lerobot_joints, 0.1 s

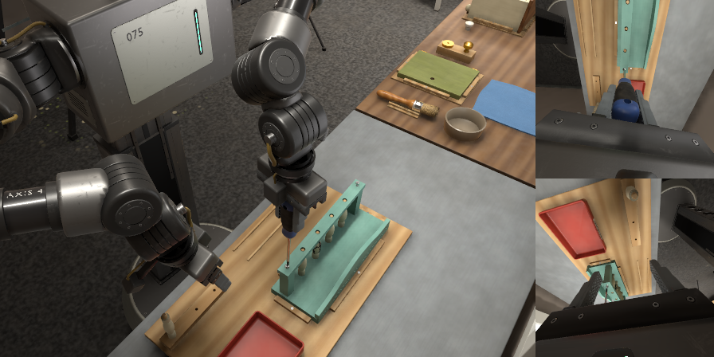R joints 104 44 -106 119 -63 13 69, 459 -210 205, -4 31 -95, -99 -13 0, 84. L joints 122 -15 -123 75 -56 41 90, 529 -66 285, -1 0 -100, 100 -5 -1, 32. Torso joints 817. Base. Camera 860 -433 925, -49 47 -74, 71 71 -2
{"right_j1.pos": 104.1, "right_j2.pos": 44.2, "right_j3.pos": -106.2, "right_j4.pos": 118.7, "right_j5.pos": -62.8, "right_j6.pos": 12.8, "right_j7.pos": 69.0, "right_grip.pos": 77, "left_j1.pos": 122.3, "left_j2.pos": -15.0, "left_j3.pos": -122.7, "left_j4.pos": 74.8, "left_j5.pos": -56.4, "left_j6.pos": 40.6, "left_j7.pos": 90.3, "left_grip.pos": 29, "t1.pos": 817.1, "forward.pos": 0.0, "left.pos": 0.0, "turn_left.pos": 0.0}

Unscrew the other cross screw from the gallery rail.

{"right_j1.pos": 104.3, "right_j2.pos": 44.1, "right_j3.pos": -106.1, "right_j4.pos": 118.7, "right_j5.pos": -62.9, "right_j6.pos": 13.0, "right_j7.pos": 69.1, "right_grip.pos": 77, "left_j1.pos": 124.0, "left_j2.pos": -15.2, "left_j3.pos": -124.8, "left_j4.pos": 76.6, "left_j5.pos": -52.5, "left_j6.pos": 41.2, "left_j7.pos": 65.5, "left_grip.pos": 0, "t1.pos": 815.4, "forward.pos": 0.0, "left.pos": 0.0, "turn_left.pos": 0.0}
